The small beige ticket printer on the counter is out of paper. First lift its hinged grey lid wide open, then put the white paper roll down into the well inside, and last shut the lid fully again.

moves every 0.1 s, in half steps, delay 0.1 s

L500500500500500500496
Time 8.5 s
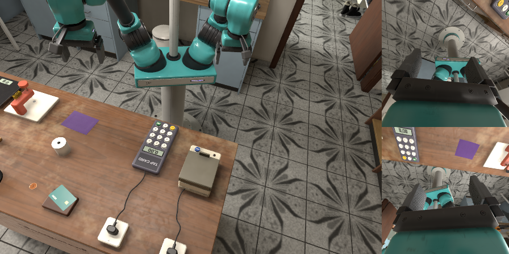C553 R428621405500600500400500498094 L548642437500600500400500498094

R498506498502498502500 L497504494498500500500
R495514495504494501500 L495510482496502501494
R490528487509490505500 L491518465492504501500
R485544482513486508497 L484528448486508502496
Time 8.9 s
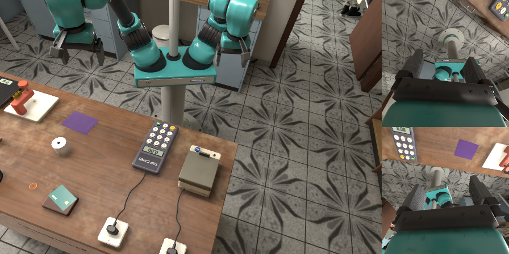C553 R427625403498600503400498494094 L547644433500600497400500500086

R480560475518480510500 L478538430482510503500
R474568471522476511500 L472544417478510503497
R473572470524474513500 L473546413478510503500
R473574468522472513500 L473546409477512505496
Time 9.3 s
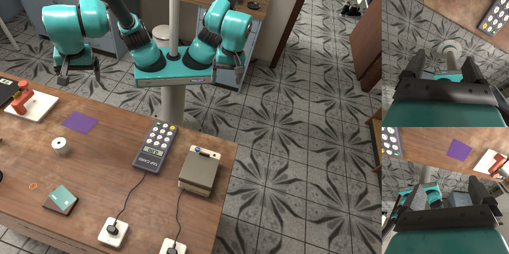C553 R422639397488598518403492476091 L542653416497598483400498508079

R473574468522474513500 L473546409477512505500
R473572468524474513500 L471548409476512503496
R473572468524474513500 L471548409474512504500
R471574466522472513497 L470548407474512504497
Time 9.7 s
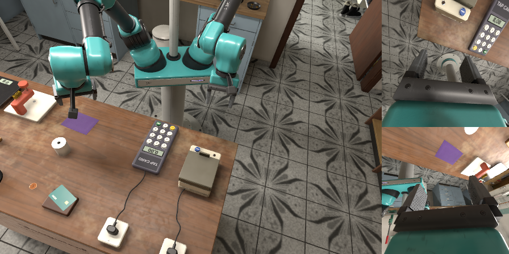C553 R416655390474591531411489455091 L536664396492594466402498517071

R471572468522474513500 L473546411476512503500
R473572468522474513500 L471546411477512505500
R473572468522474513500 L474542419477510505500
R473570466522474513500 L478536428480510503500
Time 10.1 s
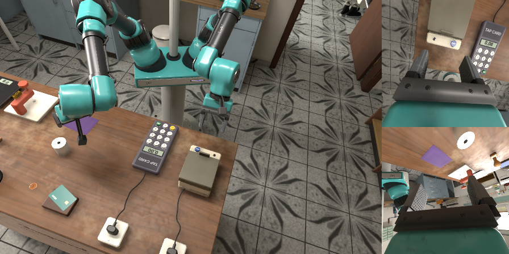C553 R410671382458582539424491436088 L530674377486586452403499526068

R473570466522474511500 L484526444484508502500
R473572466522474511497 L488518461488504502500
R475568467522474513497 L493510479494502501500
R478556473518478512500
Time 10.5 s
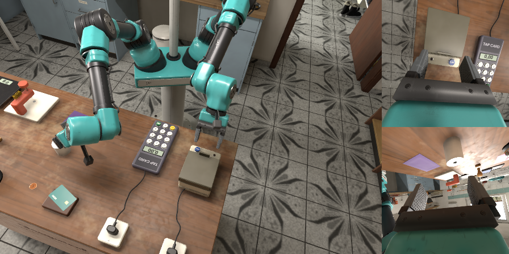C553 R404686374443570542438496421085 L527678368483582446405500530068

R483546478513482508500
R490528485509488505500
R495516493505494503500
R496506499
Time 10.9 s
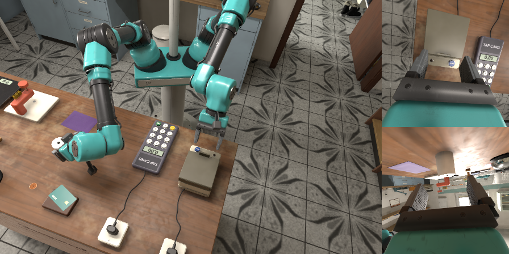C553 R402694371436564541446500416085 L527678368483582446405500530068

hold
R500500500
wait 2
R493510505502500500494 L499510494500500500495
R483524510502500500488 L496520488498500500491
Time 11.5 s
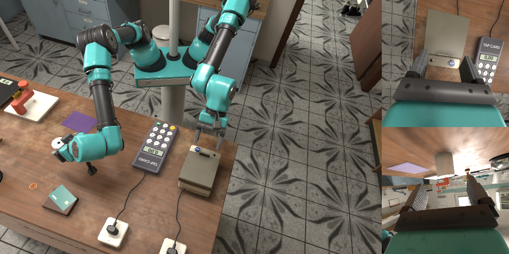C553 R401694371435564541446500416085 L527678368483582446405500530068

R472538516 L493534483
R467544521500500500495 L493542479500502500500
R465546521 L493542477
R469542521 L493534481
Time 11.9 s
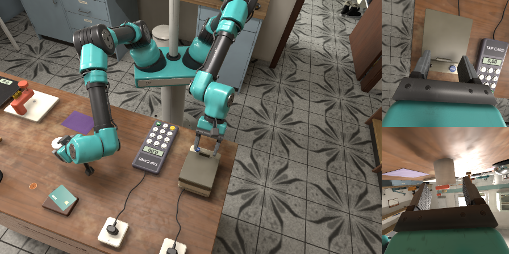C553 R395703375435564542446501416068 L526686363482582445405500531059

R478532515 L496524486
R485522510 L497518490500500500497
R495510505
hold
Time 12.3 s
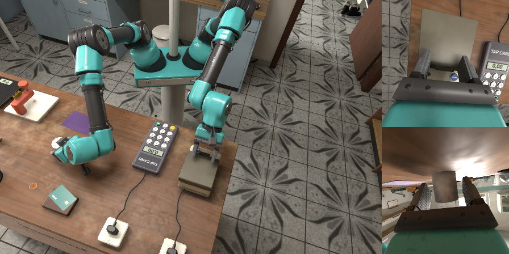C553 R390709377435564542446501416068 L525691361482582445405500531056

R500500500
R500500500500500500475 L500500500500500500480
R500500500
hold
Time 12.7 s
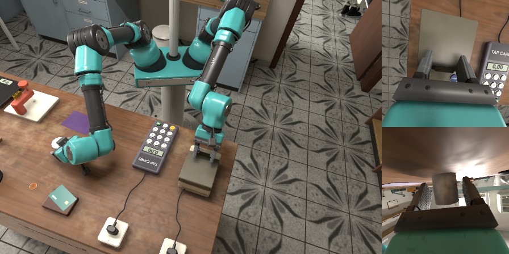C553 R390709378435564542446500416064 L525691361482582445405500531043

hold
hold
L500500500500500500496
R500496500 L500498498
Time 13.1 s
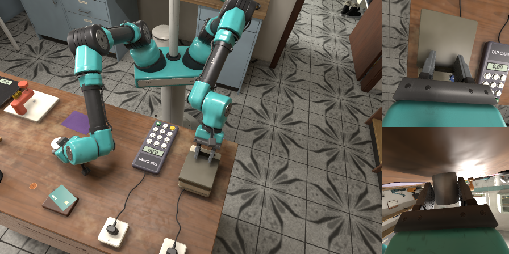C553 R390709378435564542446500416051 L525691361482582445405500531040

R500486500500500500490 L499490496498500500500
R504472499497500496500 L497480490
R510460499497498492500 L496468484496500501500
R520450497494498487500 L493458477494500501500
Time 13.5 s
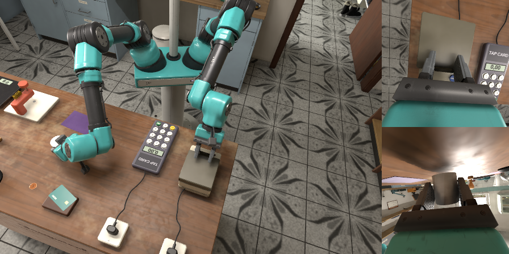C553 R391703377437566540447501415051 L525687359482581445405500531040

R531444493489498479500 L489454469492500503500
R541446492486496474500 L489456463492500501500
R551454493486496470500 L486460460492500501500
R559462491485496468500 L485464456492500503500
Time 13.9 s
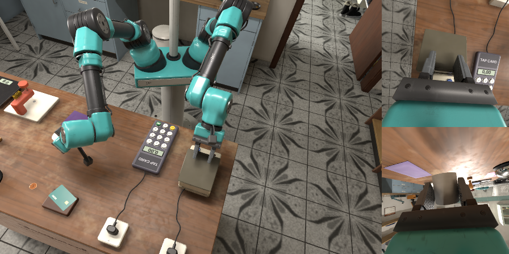C553 R400692376450581532449503414051 L522678351481578441405500531040

R567476490485496468500 L483468452492500501500
R575486489483496466500 L483474450492500503500
R581492490483496466500 L482480446490500503500
R581498490483496468500 L482486444488500504500
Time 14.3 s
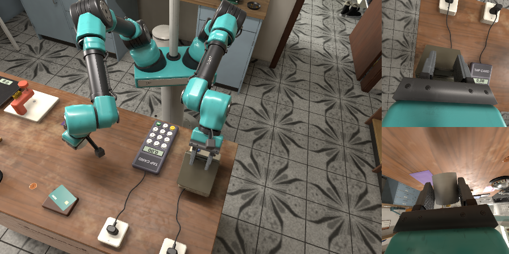C553 R416688374471594520453505412051 L519672341479575437405500531040

R583498488483496466500 L482492444486500504500
R581496488485496466500 L482498444486500504500
R581496490485496468500 L482504446488500504507
R581498490483496468500 L483508450490500503500
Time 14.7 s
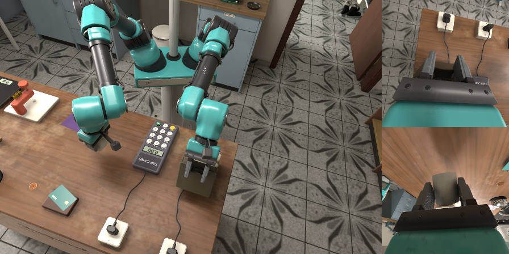C553 R435688372495600508458506410051 L515671328477568431405500531040

R579496489483496466500 L486510458492500501506
R581494488485496466500 L489510465492500501500
R581494490485496466500 L493508477494500501500
R581496490483494466500 L496504486496500501500
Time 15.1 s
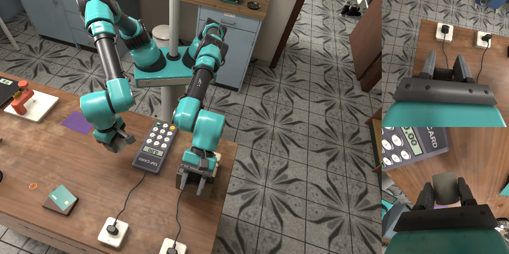C553 R453687370520598497462505408051 L512673321476565428405500531040

R581496490483494466500
R581494490483496468500 L500500498498500500522
R581492490485496468500
R577494491485496468500 L500496502
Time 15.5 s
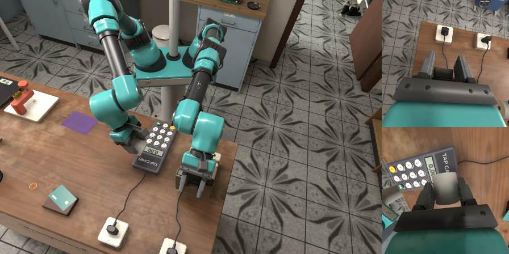C553 R471685369544589487466503406051 L512673320476564427405500531052

R571494490486496470500 L503490506
R558494494488496475500 L504478512
R538498495491498483500 L507468517
R520498497495500491500 L505468518
